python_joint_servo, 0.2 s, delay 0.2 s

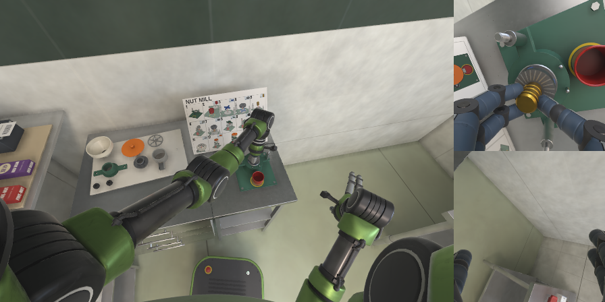R joints 29 -21 141 0 -108 0, 388 -391 247, 69 -38 -62, 55 -30 78, 126, tips 0 -75 146, 12 74 147, -12 74 147. L joints -30 44 40 9 -108 22, 610 -92 118, 24 -4 -97, -96 16 -25, 12, tips 0 16 144, 12 -15 146, -12 -11 146. Torso joints 825. Base. Camera 105 5 918, 54 4 -84, 7 -100 0
right.servo_j([0.511, -0.360, 2.456, 0.001, -1.893, -0.009])
right.gripper.move(0.126)
right.move_thumb(0.000, -0.075, 0.146)
right.move_index(0.012, 0.074, 0.147)
right.move_middle(-0.012, 0.074, 0.147)
left.servo_j([-0.528, 0.771, 0.703, 0.165, -1.891, 0.384])
left.gripper.move(0.012)
left.move_thumb(0.000, 0.016, 0.144)
left.move_index(0.012, -0.015, 0.146)
left.move_middle(-0.012, -0.011, 0.146)
torso.move(0.825)
base.move(0.000, 0.000, 0.000)

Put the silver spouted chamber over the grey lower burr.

right.servo_j([0.517, -0.363, 2.458, 0.004, -1.892, -0.013])
left.servo_j([-0.550, 0.772, 0.704, -0.202, -1.887, -0.458])
left.gripper.move(0.000)
left.move_thumb(0.000, -0.004, 0.135)
left.move_index(0.012, 0.005, 0.138)
left.move_middle(-0.012, 0.006, 0.139)
